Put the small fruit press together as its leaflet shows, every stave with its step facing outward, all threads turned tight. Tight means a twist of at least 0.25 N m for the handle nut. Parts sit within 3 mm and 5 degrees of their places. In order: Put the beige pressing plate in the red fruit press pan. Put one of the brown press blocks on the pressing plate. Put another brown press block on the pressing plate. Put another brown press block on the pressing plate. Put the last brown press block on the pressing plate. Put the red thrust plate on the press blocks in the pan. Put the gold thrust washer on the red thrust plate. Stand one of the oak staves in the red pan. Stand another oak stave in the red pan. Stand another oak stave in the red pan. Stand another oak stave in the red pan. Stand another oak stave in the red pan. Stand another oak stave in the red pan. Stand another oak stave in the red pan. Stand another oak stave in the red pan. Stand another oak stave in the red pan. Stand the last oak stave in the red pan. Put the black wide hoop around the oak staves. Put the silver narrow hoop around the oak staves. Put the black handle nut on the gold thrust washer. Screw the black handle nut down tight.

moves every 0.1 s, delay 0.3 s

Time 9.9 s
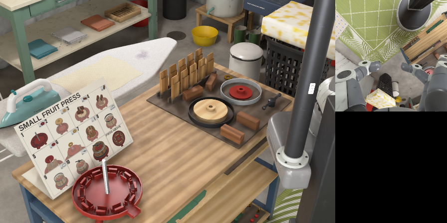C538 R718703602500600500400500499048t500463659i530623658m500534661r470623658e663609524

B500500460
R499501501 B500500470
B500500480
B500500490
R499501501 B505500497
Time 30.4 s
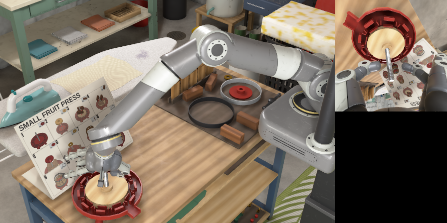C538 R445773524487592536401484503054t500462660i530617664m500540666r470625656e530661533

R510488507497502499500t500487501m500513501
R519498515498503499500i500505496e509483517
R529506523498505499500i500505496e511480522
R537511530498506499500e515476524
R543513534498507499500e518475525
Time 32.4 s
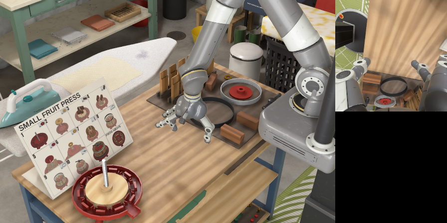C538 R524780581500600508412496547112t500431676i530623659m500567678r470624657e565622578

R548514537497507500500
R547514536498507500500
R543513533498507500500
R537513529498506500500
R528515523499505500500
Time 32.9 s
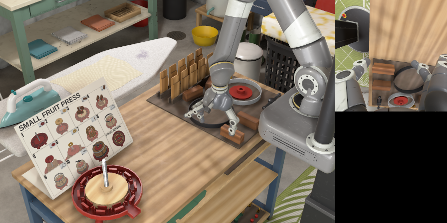C538 R551787602500600503419499559112t500431676i530623659m500567678r470624657e574623591

R519516515499503500500
R508514507500501500500
R503511502
hold
hold
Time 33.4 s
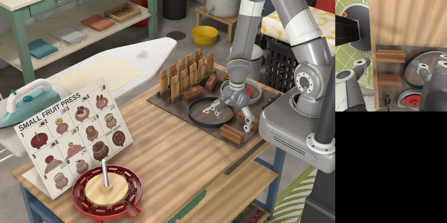C538 R567795614500600499425500566112t500431676i530623659m500567678r470624657e581628605

hold
R500501500
hold
hold
hold
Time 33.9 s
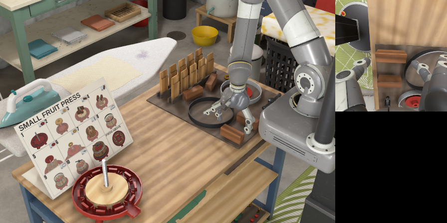C538 R567797614500600500425500566112t500431676i530623659m500567678r470624657e578630606

R500505500
R499510500
R498516499
R499519499t500504500i500502498m500496500
R500516500t500512500m500488500
R500511501
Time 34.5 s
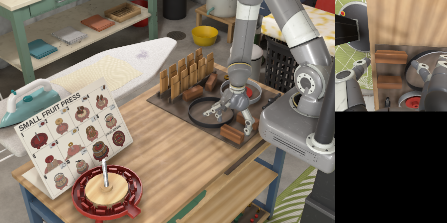C538 R567799614500600500425500566112t500431676i530623659m500567678r470624657e575632606

R501506500m500490500
Rt500495500m500498500
Rt500499500i500501499m500492500r500497503
Rt500504501i500496503m500486500r500493506
Rt500508500i500493506m500486499r500493506
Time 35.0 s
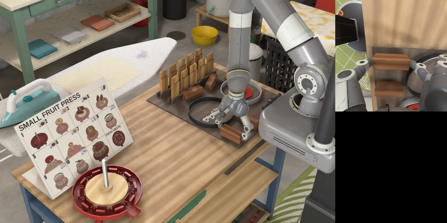C538 R567805614500600500425500566096t500439676i530622659m500559678r470624657e567638606

R500501500t500511500i500492506m500484499r500492506
Rt500513500i500494504r500492506
Ri500495503m500484499r500492506
Ri500494504r500492505
Ri500492505r500492505
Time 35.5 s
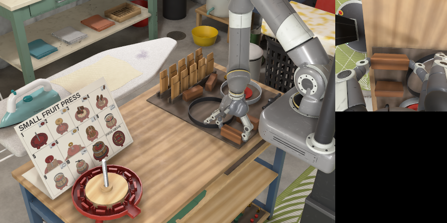C538 R567805614500600500425500566095t500437676i530614666m500555678r470617663e567638606

R500500500
R500496500t500511500r500493504
R499491499500501500500
R492491493500503500500i500498501r500495502
R484492486500506500500
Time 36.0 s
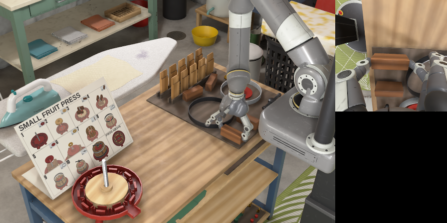C538 R566805614500600500425500566094t500437676i530604673m500555678r470605671e567638606

R474493478500511500500i500498501r500497501
R465494471500514500500i500498501r500496502
R458494466500517500500
R453492462500519500500
R452491460499519500500e485495470
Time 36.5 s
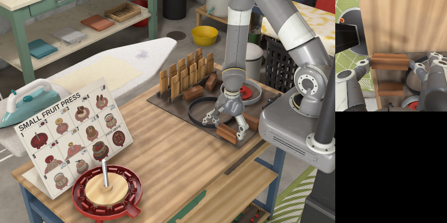C538 R559800608500600500432500573094t500437676i530601674m500555678r470598675e567633600

R452492459499519501500e487497471
R452493460500519501500e486499469
R452492460500519500500t500512500i500498500
R452492460500519500500
R452492460500519501500i500498501
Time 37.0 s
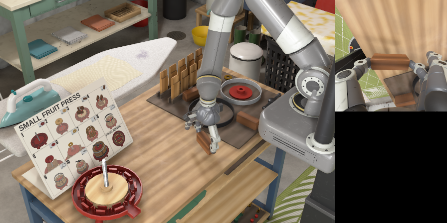C538 R534796587500600500462500593095t500437676i530600674m500555678r470595676e557631583

R452492460499519501500i500497501
R452492460499519501500
R451492460500520500500e487509469
R451492460500520500500e487511469
R452492460500519501500e488513469
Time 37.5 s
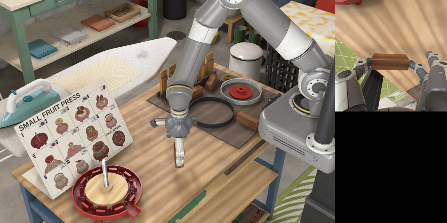C538 R507791565500600500500500600094t500437676i530597675m500555678r470595676e548632564

R452492460500519501500e488516469
R452491460500519501500e488518470
R453492461500519501500
R456493464500518501500
R462495468500515501500
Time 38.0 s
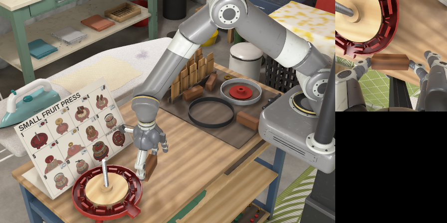C538 R482786546500600500534500594094t500437676i530595676m500555678r470595676e540640547

R471500476500511501500
R480505483500508501500
R489509492499505501500
R496511497
R499508501
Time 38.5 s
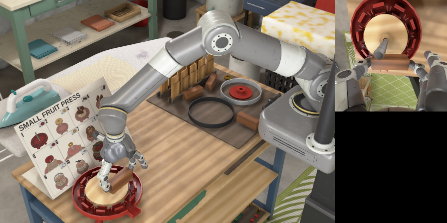C538 R458782526500600500563500578094t500437676i530595676m500555678r470595676e534652533

R500503501
hold
hold
hold
R500503501501501500500
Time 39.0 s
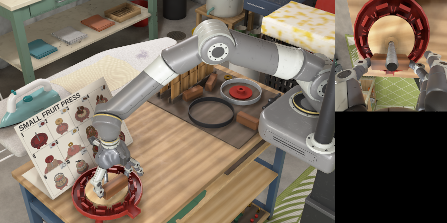C538 R454786523500600500568500573094t500437676i530595676m500555678r470595676e532657531

R499506502
R498510502501500499500
R498511503502500499500
R499511502
R500507501
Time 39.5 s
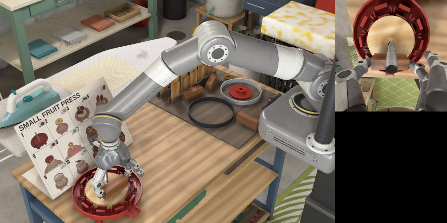C538 R453788523500600501568500573094t500437676i530595676m500555678r470595676e531658531

hold
hold
R500501500
hold
Rt500509500m500487499
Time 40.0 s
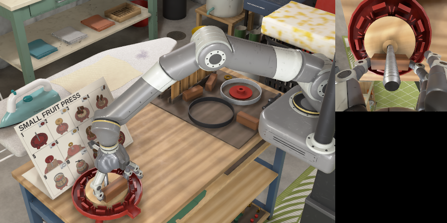C538 R453792524501600502569498573094t500437676i530595676m500555678r470595676e530662530

Rt500503500m500496500
Rt500499500m500501500
Rt500498500m500502500
Rt500497500m500503500
Rt500496501m500504500
Rt500488501i500514493m500514500r500514492
Rt500489500i500517491r500519489
Ri500520488m500509500r500520488
Rt500498499i500516489r500517488
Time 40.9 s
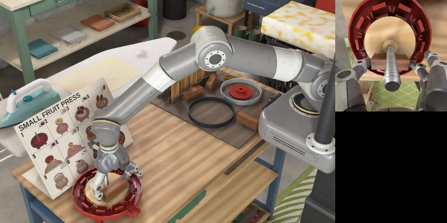C538 R453792524501600502568498573100t500435676i530595676m500559678r470595676e530662530

Rt500502500i500513490r500511491
Rt500502500r500507494
Ri500504496r500504497
Ri500502498
Rr500501499
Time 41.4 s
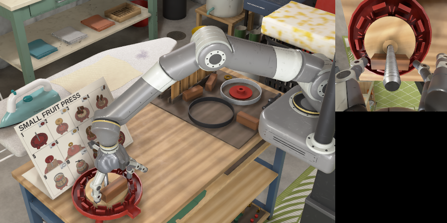C538 R453792524501600502569498573124t500424676i530620661m500571678r470620661e530662530

hold
hold
R500496500r500503497
R501489500
R501479500
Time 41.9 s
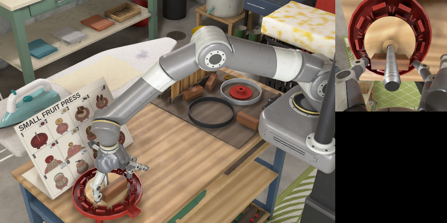C538 R453792524501600502569498573122t500426676i530624657m500571678r470623659e530662530

R502473502t500504500m500497500r500503497
R509478508500497500500t500502500i500500501r500502498
R518488515500494500500t500505500i500496504m500491501r500500499
R527497523499492500500t500499500i500501500m500499500r500503497
R535502531499489499500t500503500i500499501m500494500r500503497e512474524
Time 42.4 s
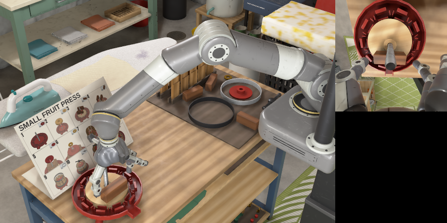C538 R453783524500600502568498573121t500427676i530624657m500571678r470622660e533656530

R543505538500487499500t500501499i500502498m500501499r500506495e514473528
R547505540500486500500t500502500i500501499m500496500
R548505540500485499500i500503497m500503500
R548505541500485499500
R547505541500485499500
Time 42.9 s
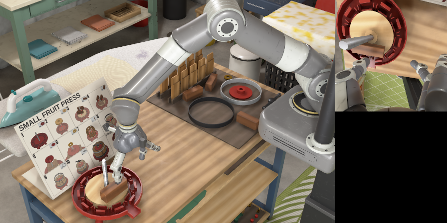C538 R470781538500600501554499584111t500430676i530622659m500564678r470620662e539642541

R547505542500485499500i500504497
R548505541500486499500
R548505541500486499500i500502498
R548505541500485499500
R548505541500485499500e520491536
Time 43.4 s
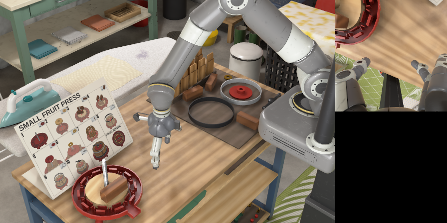C538 R497783561499600501527499596113t500430676i530623659m500567678r470624657e549630556

R548506542500486500500
R547505542500486500500
R547505541500486499500
R547505540500485499500
R548505541500485499500
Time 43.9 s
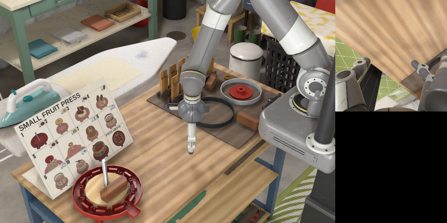C538 R524786583499600501498499600113t500431676i530625657m500567678r470625657e560625575

R548505541500486499500
R548506541500486499500
R547506541500486499500
R546505540500486500500
R546505539500486500500
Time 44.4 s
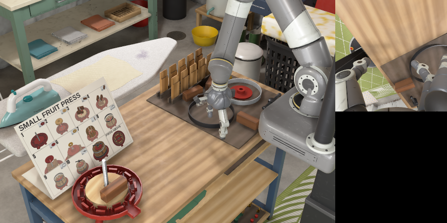C538 R548788603499600500472500596113t500431676i530625657m500567678r470625657e575624594

R544505537500487499500
R540505534500488499500e542506521
R531508528501490500500e532508517
R523511519501493500500
R512512511
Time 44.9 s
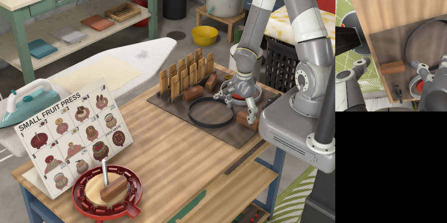C538 R574790625499600499446500584113t500431676i530625657m500567678r470625657e597626611

R503512504500499499500
R500508501
R500504500
hold
hold
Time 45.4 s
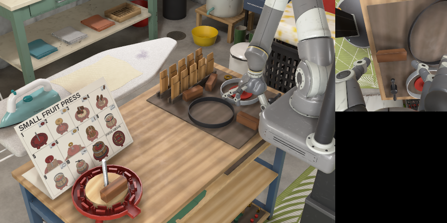C538 R587795636499600500435500576113t500431676i530625657m500567678r470625657e606632619

hold
R500505500
R500510500
R499515501
R499518500t500504500m500497500
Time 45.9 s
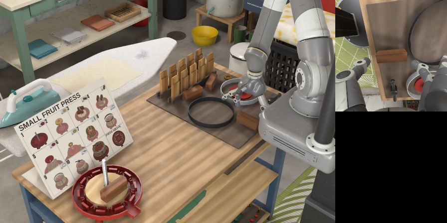C538 R587796636500600500435500576113t500431676i530625657m500567678r470625657e605632619

R500516500t500512500m500489500
R500511500
R500506500m500489500
Rt500495500m500499500
Rt500499500i500497503m500492500r500498501
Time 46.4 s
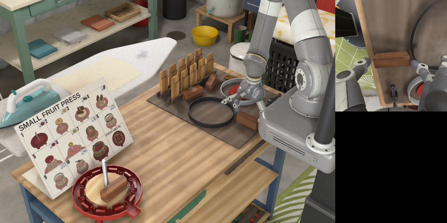C538 R587803636500600499435501576110t500432676i530625657m500565678r470625657e599638623

Rt500504500i500493506m500487500r500494505
Rt500508500i500493506m500485499r500493506
Rt500510500i500492506m500483499r500492506
Rt500512500i500492506r500492506
Ri500492506r500492506
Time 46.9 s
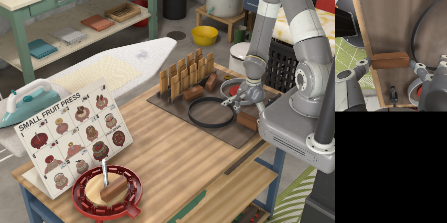C538 R587805636500600500435500576097t500436676i530622659m500557678r470622659e598639623

Rt500512500i500492505r500492505
Ri500492505m500483499r500492505
R500500500i500492505r500492505
R500496500i500492505r500492505
R500490500
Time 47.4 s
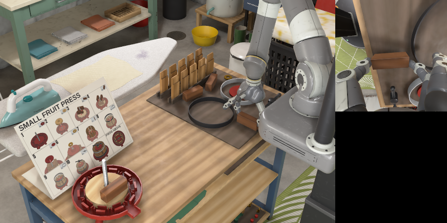C538 R587805636500600500435500576095t500437676i530610668m500556678r470610668e598639623

R500479500
R500468500
R500457499
R498450498500501500500
R491449493500503500500
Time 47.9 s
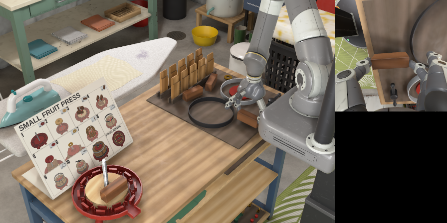C538 R587800637500600500435500576095t500437676i530600675m500556678r470600675e602634621

R482454488499506500500
R470465480499509500500e501479468
R460476473499512501500
R453485468499514501500
R450491466499515500500
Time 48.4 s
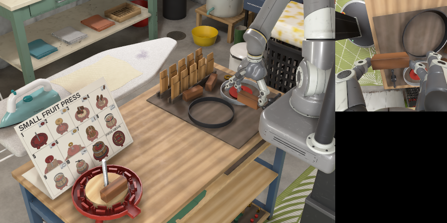C538 R583773634500600501439500579095t500437676i530599675m500556678r470599675e614617601

R449494466499516500500
R450494467500515500500
R450493466500515501500
R450493465499515501500
R450494466499515501500e478503493
